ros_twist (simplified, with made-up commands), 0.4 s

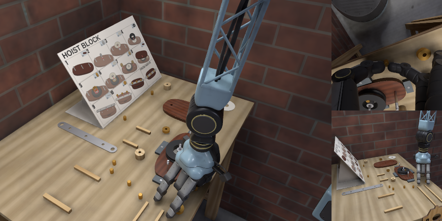R 449 244 18, 1 0 -100, 14 99 0, 5, tips 0 -16 158, 30 111 169, 0 12 160, -30 110 169. Camera 160 645 688, 56 -54 -63, -68 -73 2

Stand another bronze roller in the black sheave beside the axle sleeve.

twist: {linear: {x: 0.097, y: -0.047, z: 0.107}, angular: {x: 0.01, y: 0.01, z: -0.39}}
gripper: {position: 0.000}
thumb: {thumb_x: 0.000, thumb_y: 0.000, thumb_z: 0.000}
index: {index_x: 0.000, index_y: -0.011, index_z: 0.006}
middle: {middle_x: 0.000, middle_y: 0.000, middle_z: 0.000}
ring: {ring_x: 0.000, ring_y: -0.024, ring_z: 0.015}
